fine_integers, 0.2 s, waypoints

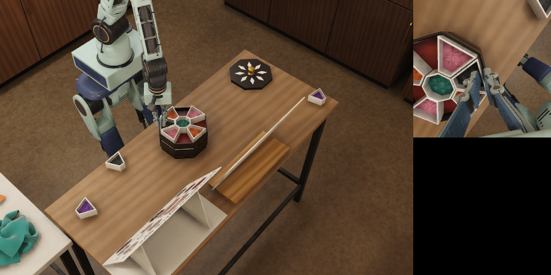R 345 -72 128, -1 0 -100, -70 -71 1, 10. Base. Camera 1229 -830 1479, -41 47 -78, 75 66 1
34536,-7176,12838,29003,-11942,-186,1049,0,0,0

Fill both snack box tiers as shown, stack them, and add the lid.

34580,-7177,12873,28950,-12121,-173,2000,11,37,0
